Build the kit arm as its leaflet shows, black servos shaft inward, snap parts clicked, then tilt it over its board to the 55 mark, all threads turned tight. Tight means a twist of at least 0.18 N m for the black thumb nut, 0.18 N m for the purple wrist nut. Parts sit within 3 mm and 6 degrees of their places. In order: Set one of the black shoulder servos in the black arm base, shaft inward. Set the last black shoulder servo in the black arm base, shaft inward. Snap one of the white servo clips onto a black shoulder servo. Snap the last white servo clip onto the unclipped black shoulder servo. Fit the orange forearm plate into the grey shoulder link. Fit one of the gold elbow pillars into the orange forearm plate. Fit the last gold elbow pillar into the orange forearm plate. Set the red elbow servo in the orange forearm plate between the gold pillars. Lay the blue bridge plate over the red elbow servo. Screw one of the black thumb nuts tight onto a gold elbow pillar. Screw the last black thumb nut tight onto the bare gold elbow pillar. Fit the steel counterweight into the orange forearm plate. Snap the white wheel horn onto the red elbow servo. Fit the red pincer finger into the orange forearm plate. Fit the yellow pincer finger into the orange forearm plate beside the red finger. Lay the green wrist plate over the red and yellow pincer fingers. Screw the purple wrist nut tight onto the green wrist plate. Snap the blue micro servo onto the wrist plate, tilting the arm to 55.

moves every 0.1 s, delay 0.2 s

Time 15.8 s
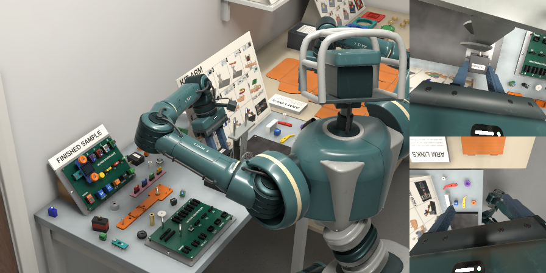C533 R593747691500600500593500464110e662719679 L513768631531593479444500417039e470710573

L500506500
L500506500
L500505500
L500503500
hold
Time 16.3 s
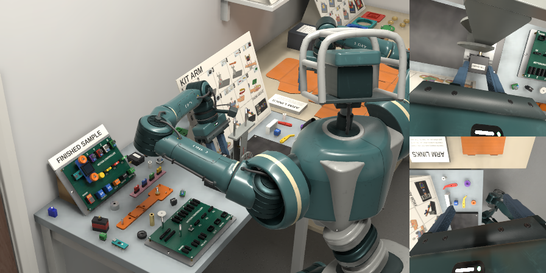C533 R593747691500600500593500464110e662719679 L513772630531593479444500417039e470712573

hold
L500501500500500501510
L500501500500500501508
hold
hold
hold
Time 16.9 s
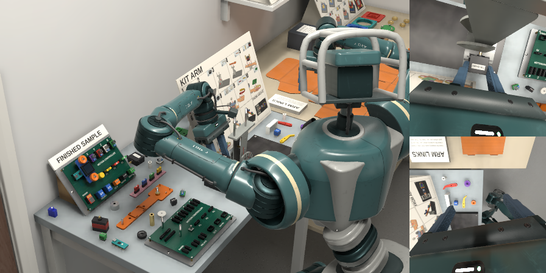C533 R593747691500600500593500464110e662719679 L513773631531593479444500417039e470712573

hold
L500501500
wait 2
L500490500
L498477500500499500507
L490463500501494502500e501480490
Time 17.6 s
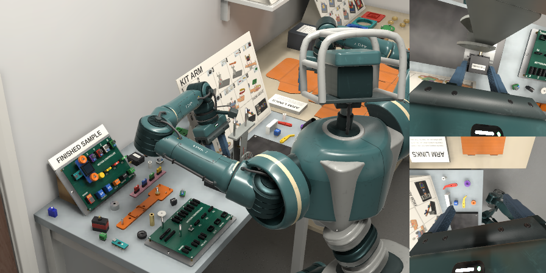C533 R593747691500600500593500464110e662719679 L513773631531593479444500417047e470712573

L481455500502488504500e500475483
L471454501503482506500e499476478
L463456501504477507500e499477476
L459457501503475509500
L459456501502475510500
